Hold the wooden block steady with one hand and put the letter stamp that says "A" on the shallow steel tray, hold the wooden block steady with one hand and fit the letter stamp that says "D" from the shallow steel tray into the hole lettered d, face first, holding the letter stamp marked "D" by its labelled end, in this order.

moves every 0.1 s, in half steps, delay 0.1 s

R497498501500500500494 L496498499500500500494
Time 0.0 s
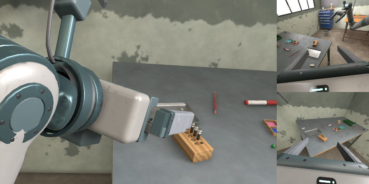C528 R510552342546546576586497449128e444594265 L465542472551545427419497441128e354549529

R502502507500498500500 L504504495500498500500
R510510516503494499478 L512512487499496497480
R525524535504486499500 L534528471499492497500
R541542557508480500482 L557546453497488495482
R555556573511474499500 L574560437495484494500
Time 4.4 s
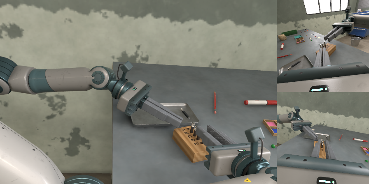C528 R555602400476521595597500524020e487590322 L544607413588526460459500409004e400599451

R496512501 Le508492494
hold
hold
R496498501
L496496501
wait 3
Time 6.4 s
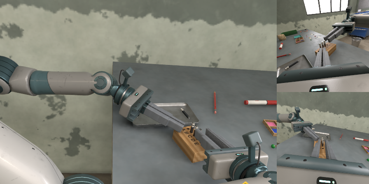C528 R555604401476521595597500524020e487591322 L545609412589524461459500409004e401599450

R497512518
R495512515
R496508511
R498504506
hold
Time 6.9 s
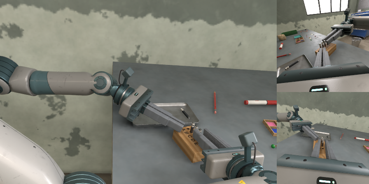C528 R555606404476521595597500524020e487591324 L545609412589524461459500409004e400599450

hold
hold
R497496501500500500480
hold
hold
hold
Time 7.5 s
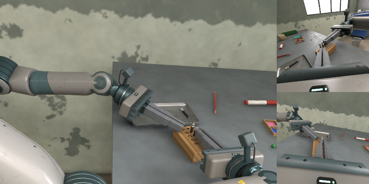C528 R555607404476521595597500524005e487591325 L545609412589524461459500409004e400599450

L497512501
R497494501
R497486501
R498476499
R498464499
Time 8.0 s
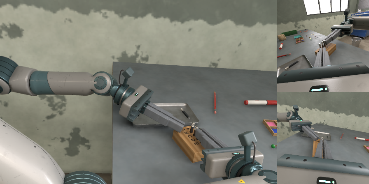C528 R555606404476521595597500524005e487591325 L545609412589524461459500409004e401599450

R498452499
R497438501
R497428501
R497420501
R496430507495500496500
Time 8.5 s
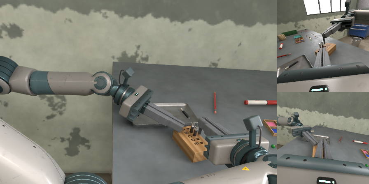C528 R555596404476521595597500524005e488590323 L545609412589524461459500409004e401599450

R493446515487498494500
R489476528475498492500e515478511
R486496538468498490500
R486514546460498488500
R486520546458498487500
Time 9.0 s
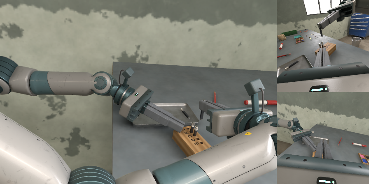C528 R554586408477534591597499525005e491585322 L545609412589524461459500409004e401599450

R486520546456498486500
R486520544456498486500
R486520544456498486500
R486520544456498486500
R487520542456498486500
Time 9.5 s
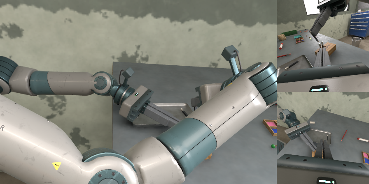C528 R551591418480564574596498527005e495578328 L545609412589524461459500409004e401599450

R487518542456498486500
R487516542456498486500
R487516542456498486500
R487516542456498486500
R488516540457498484500e507464592
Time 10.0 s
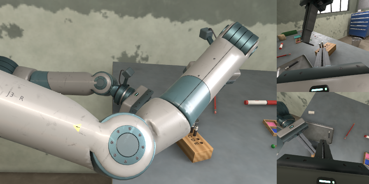C528 R548596428486586548596498529005e500569341 L545609412589524461459500409004e401599450

R488514540457498484500
R487514542456498486500e500452594
R488512540456498486500e500440594
R490510539456498486500
R490510539459498485500
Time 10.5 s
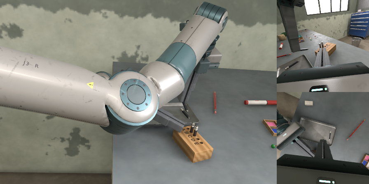C528 R546600437495599517595499532005e501560361 L545609412589524461459500409004e401599450

R488510538459498485500
R489516534462498486500
R491522529468498490500
R492536519477498493500
R495546511487498494500
